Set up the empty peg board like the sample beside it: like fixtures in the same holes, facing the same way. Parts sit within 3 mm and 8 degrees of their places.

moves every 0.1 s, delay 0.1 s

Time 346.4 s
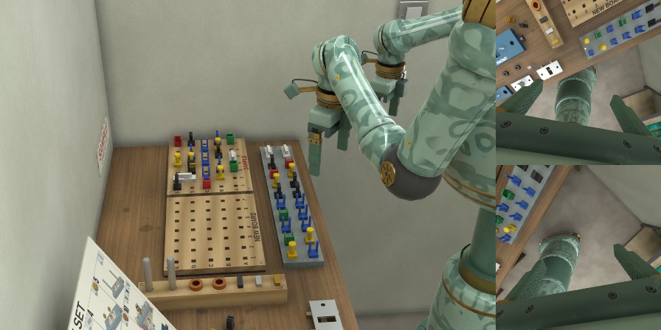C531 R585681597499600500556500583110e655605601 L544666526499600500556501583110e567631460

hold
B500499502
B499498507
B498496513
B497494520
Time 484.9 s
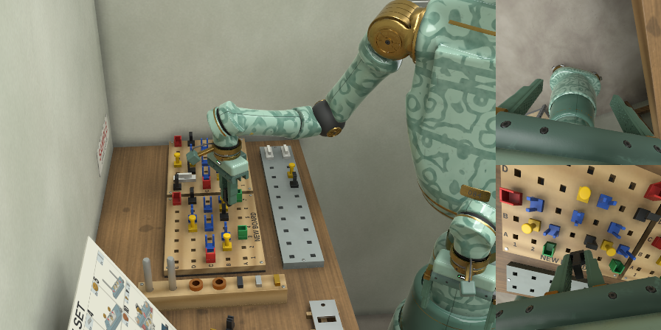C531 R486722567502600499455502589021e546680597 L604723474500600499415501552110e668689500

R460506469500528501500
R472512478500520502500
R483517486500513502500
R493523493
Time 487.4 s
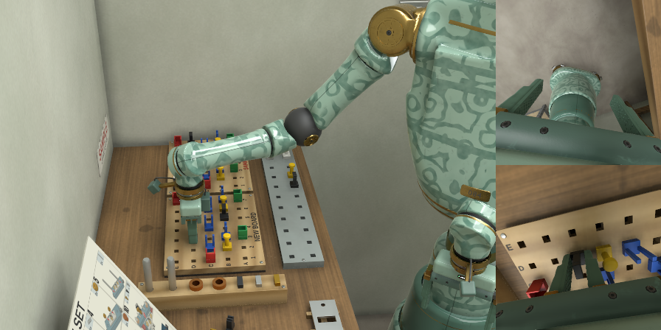C531 R470739555501600499492502600021e536676584 L604723474500600500415501552110e668689500

hold
R500501500500500500510
R500501500500500500506
hold
hold
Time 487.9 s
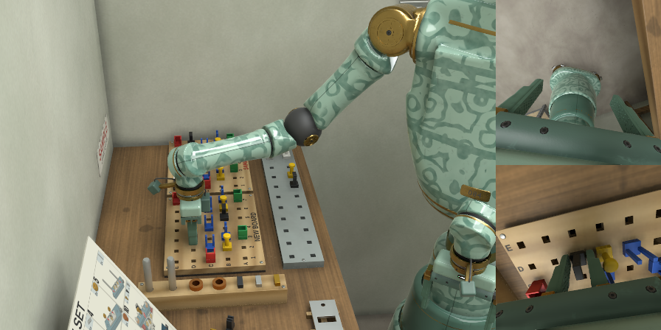C531 R470739555501600499492501600027e536676584 L604723474501600500415501552110e668689500

R501494500
R500486501
R500477501501500500500
R500469500
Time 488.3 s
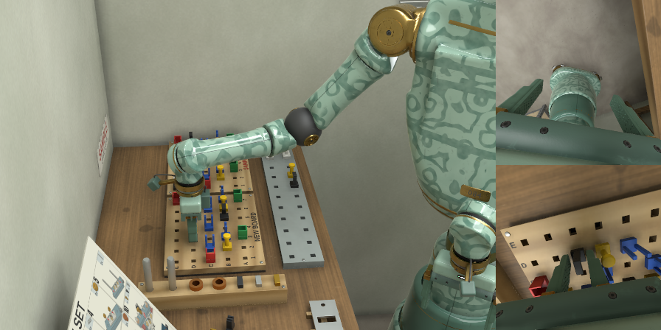C531 R470734555501600499492501600027e536676585 L604723474501600500415501552110e668689500

R503470502500500500507
R507478508
R515488517
R524495528
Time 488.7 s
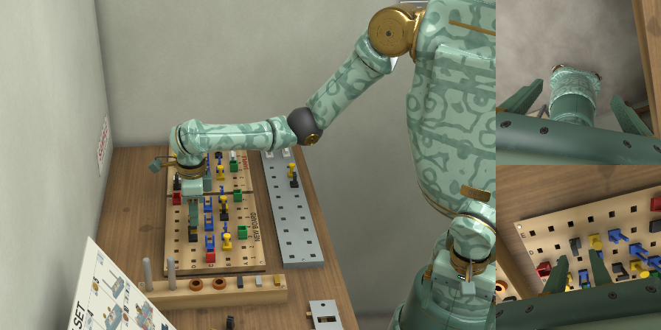C531 R473724558501600499492501600034e539678588 L604723474501600500415501552110e668689500

R533500538
R540501545
R544501550e546510536
R545500551e548506534
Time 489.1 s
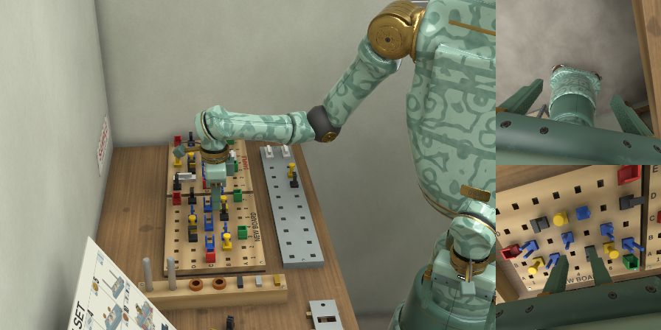C531 R488724576500600499492501600034e554683602 L604723474501600500415501552110e668689500

R545500551e549502533
R545500551e549498530
R544501550e550495526
R545501551e551492522
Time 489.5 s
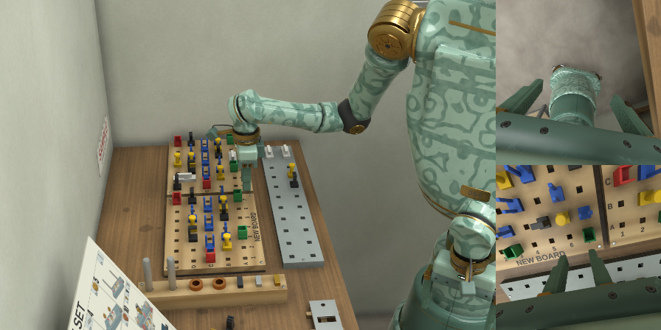C531 R506724597500600499492501600034e575683614 L604723474501600500415501552110e668689500

R545501550e551490518
R544500550e550488513
R542501548e545488508
R537503542e539489504
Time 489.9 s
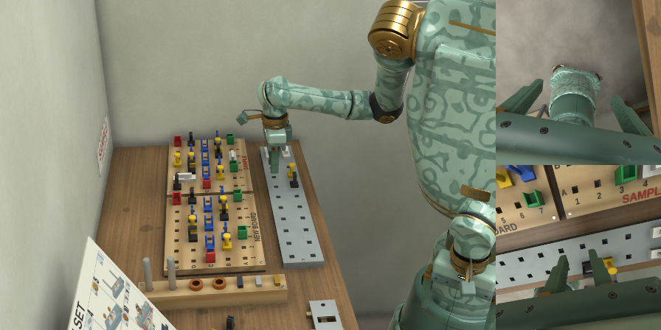C531 R525724618500600498492502600034e596678620 L604723474500600500415501552110e668689500

R530506533e529493500
R520509523
R510515512
R504522504
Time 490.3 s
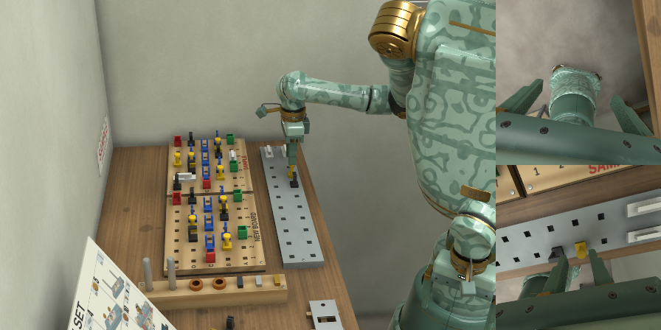C531 R534728628501600499492502600034e605676619 L604723474500600500415501552110e667689500

R501525500
R500523500
R500518500
R501512500
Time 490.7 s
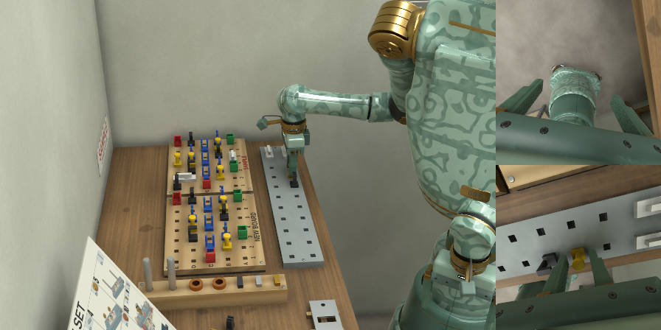C531 R534738628501600499492501600034e604679616 L604723474500600500415501552110e667689500

R500506500
R500502500
hold
hold
R500500500500500500466
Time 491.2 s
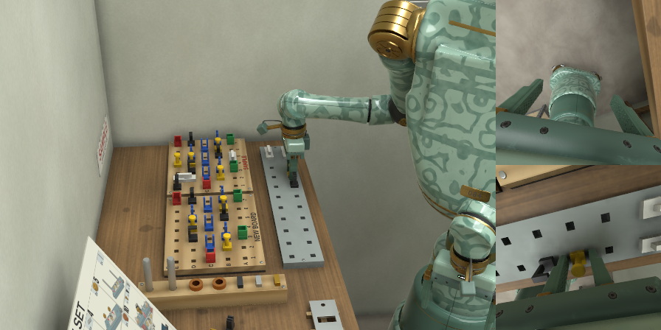C531 R534740628501600499492501600034e604679615 L604723474500600500415501552110e667689500

hold
hold
hold
R500496500
R500490500e501500499
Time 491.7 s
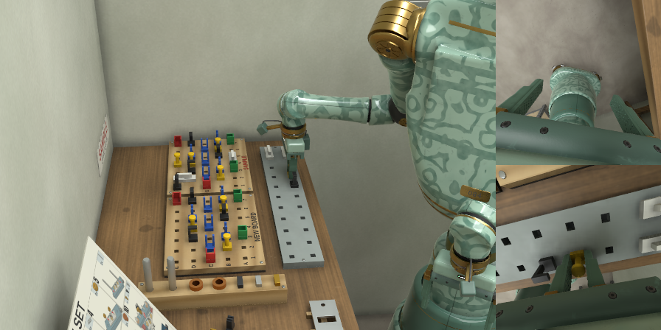C531 R534740628501600499492501600021e604679615 L604723474501600500415501552110e667689500

R500482500
R500475500
R497471498
R493471494
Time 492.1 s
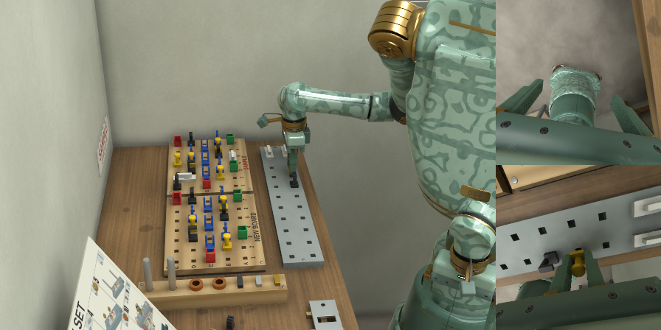C531 R534731628500600499492501600021e605677618 L604723474501600500415501552110e668689500

R483476486
R471482476500500500500e471502509
R461490467e459507504
R454496461e451508499
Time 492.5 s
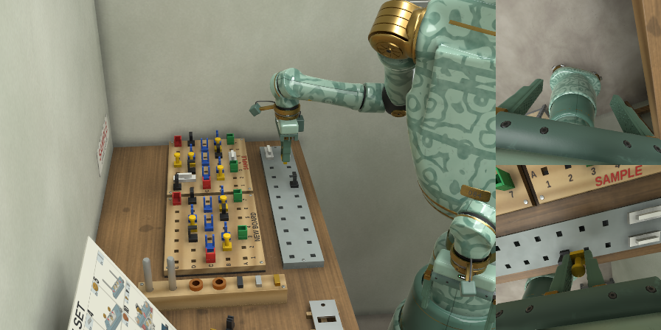C531 R525722621501600499493501600021e594677622 L604723474500600499415501552110e668689500

R450499457e445508494
R449499456e443507488
R449499456e444505483
R450499456e445502478
